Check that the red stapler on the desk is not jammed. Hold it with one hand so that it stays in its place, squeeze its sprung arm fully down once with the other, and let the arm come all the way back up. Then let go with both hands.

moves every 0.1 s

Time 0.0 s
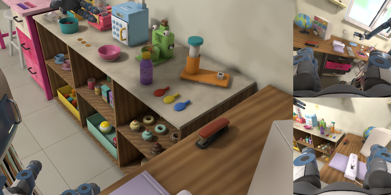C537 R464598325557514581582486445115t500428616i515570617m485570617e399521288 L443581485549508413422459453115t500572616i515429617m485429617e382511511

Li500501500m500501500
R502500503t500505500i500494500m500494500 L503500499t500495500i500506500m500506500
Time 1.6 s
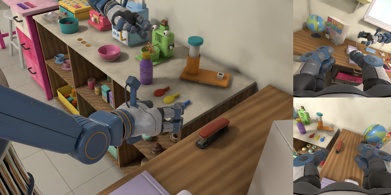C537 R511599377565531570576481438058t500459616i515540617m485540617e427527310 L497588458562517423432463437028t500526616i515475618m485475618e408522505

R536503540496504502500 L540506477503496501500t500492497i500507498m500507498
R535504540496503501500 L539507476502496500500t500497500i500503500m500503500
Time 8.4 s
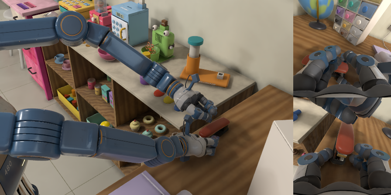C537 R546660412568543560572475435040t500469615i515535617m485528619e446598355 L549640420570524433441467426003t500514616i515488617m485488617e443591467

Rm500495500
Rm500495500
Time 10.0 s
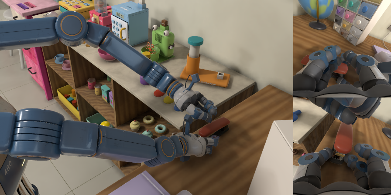C537 R546660412568542560572475435034t500468617i515535617m485515619e446598355 L548640420570524433441467426003t500514616i515488617m485488617e443591467

hold
L500500499t500494500i500504502m500505502
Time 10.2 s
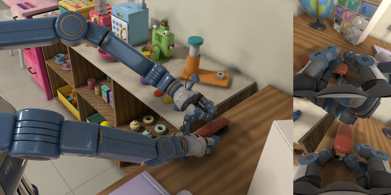C537 R546660412568542560572475435034t500468616i515535617m485514619e446598355 L548640420570524433441467426003t500514616i515488617m485488617e443591467

R499501500499500499500 L500502498i500505502
L500505497m500506500
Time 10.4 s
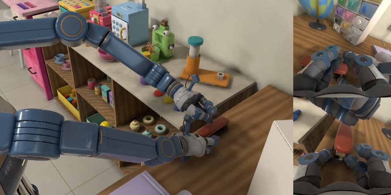C537 R546660412568542559572474435034t500468616i515535617m485515619e446598355 L549641419570524433441467426000t500511617i515489620m485489620e443591467

R500502500499500499500 L500507496t500498499m500504499
L499508497t500496498i500504499m500503499
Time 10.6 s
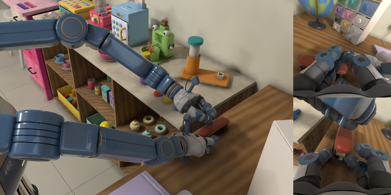C537 R546660412569542559572473436034t500468616i515535617m485515619e446599355 L549642419570524433441467426000t500509616i515491620m485492620e443592466

Rt500500499m499498500 L499509498t500493495i500506497m500505497
Rm499496499 L500511500t500490493i500509495m500509495
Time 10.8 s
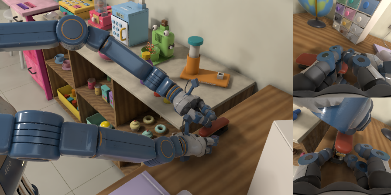C537 R546660412569542559572473436034t500468616i515535617m485515619e446599355 L548644418570524433441467426000t500508615i515493619m485492619e443594466

Rm498496499 L500513501t500491494i500508496
Rt500501500m498496499 L499514501t500496498i500502499m500504499
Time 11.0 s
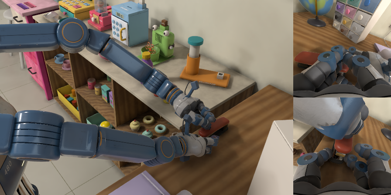C537 R546660412569542559572473436034t500468615i515535617m485514619e446599355 L548646418570524433441467427000t500505614i516497617m486495618e443596465

Rt500502501m497495499 L498516501t500500501i499498501m499499501
Rt500503501 L499518502t500501501m498498501
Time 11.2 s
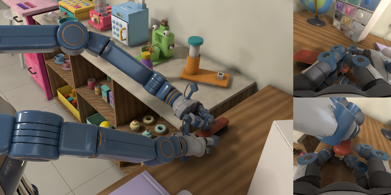C537 R546660411569542559572473436034t500468616i515535617m485514619e446599355 L548648418570523433441467427000t500506615i516496618m487496618e443598465

R500502501 L499520503t500503501i499498501
L499520503m497497501
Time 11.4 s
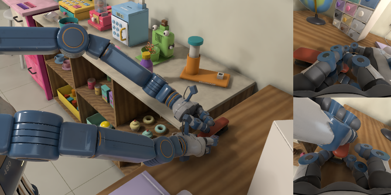C537 R546660411569542559572473436033t500468617i515535617m485514620e446599355 L548650418570523432440467427000t500507615i516495618m487496618e443600464

L499521504
L498522503t500502500m495495502
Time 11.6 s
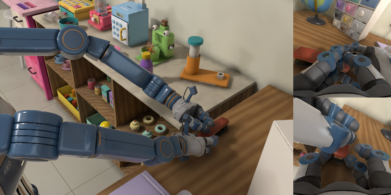C537 R546660411569542559571473436033t500469617i515535617m484514620e446599355 L548651418570522432440467427000t500509615i516495618m489497617e443601463

Rt500499499m501501500 L498522503i499500500
Rt500498498m501504501 L498522503t500501500m493494503
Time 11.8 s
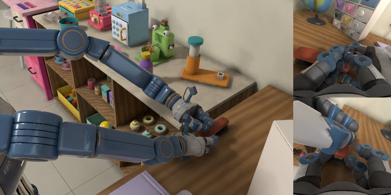C537 R546660411569542559571473436033t500469617i515535617m484514620e446599355 L548651418570522432440468427000t500510615i516495618m489498617e443602463

Rt500497498m501504501 Lt500501500
Rt500498498m501504501 Li500501500m492493502
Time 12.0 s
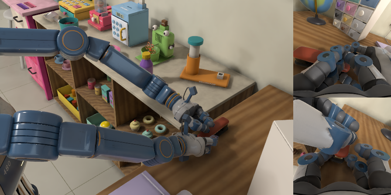C537 R545660412569542559572473436035t500468615i515535617m486517621e446599355 L548651418570522433440468427000t500510615i516495618m490498617e443602463

Rm500503500
Rt500501500m499501499 Lt500501500
Rt500501501m499496498 Lt500502500m491492502
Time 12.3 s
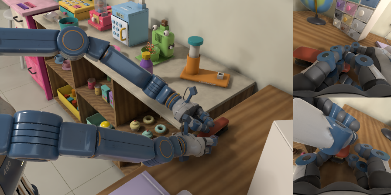C537 R545660412569542559572473436037t500467614i515535617m485518621e446599355 L548651418570522433440468427000t500511615i516496618m490498616e443602463

Rm499495498 Lm491491502
Rt500501501 Lt500501500m491491502
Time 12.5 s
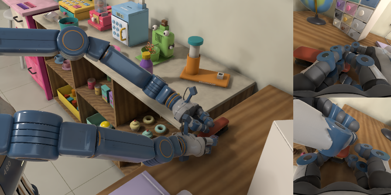C537 R545660412569542559572473436036t500468615i515535617m485517620e446599355 L548651418570522433440468427000t500512615i516496618m490499616e443602463

Rm500493497 L502502500500500500500
Rm500493497 L504503501
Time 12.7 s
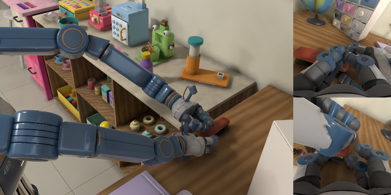C537 R545660412569542559572473436035t500468615i515535617m485515620e446599355 L548650418570522433440468427000t500512614i516496618m488498615e443601464

Rm499493497
Rm497492496
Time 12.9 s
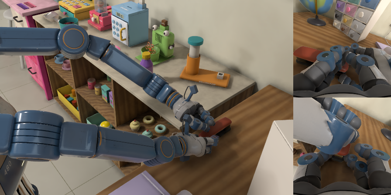C537 R546660412569542559572473436034t500468616i515535617m486514619e446599355 L549649418571522433440468427000t500512615i516496618m488497614e443601464

Rm496492496
Rm495493496
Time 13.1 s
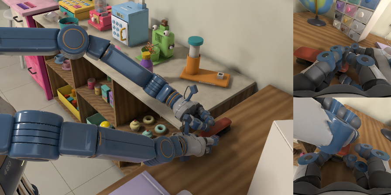C537 R546660411569542559571473436033t500468616i515535617m486513619e446599355 L549650418570522432440468427000t500512615i516496618m488497614e443601464

R502503502m494493496
R503503504 L500509500
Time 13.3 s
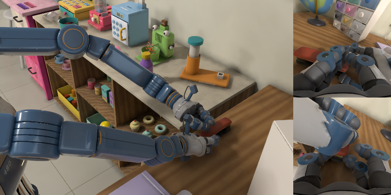C537 R547660412569542559571473436032t500468616i515535617m484512618e446599355 L549649418571522433440468427000t500512615i516496618m488497614e443601464

R504504505m494495497 L500511500
R504506506t500500501m495497499
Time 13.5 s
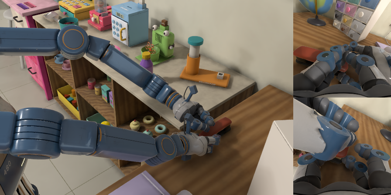C537 R548660412569542559571472435031t500468616i515535617m483510617e446600357 L548650418571522433440468427000t500512615i516496618m489497614e443601464

R502508506m497500501 L500512501
R501509505t500501501m500502502 L500515501
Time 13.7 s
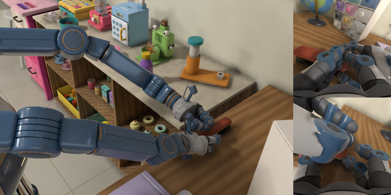C537 R548660412569542559571472436031t500468616i515535617m483510617e446601359 L548650419571521433440468427000t500512615i516496618m490496615e443602464

R501510504m501504503 L500516500
Rm502506503 L500517500
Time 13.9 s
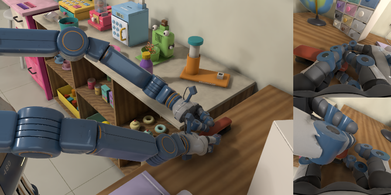C537 R548660413569542559571473435032t500469616i515535617m484512619e446601359 L548651419571521433440468427000t500512615i516496618m491496614e443602463

R501509503m503507503 L500517500
Rt500498500m500499499 L500517500
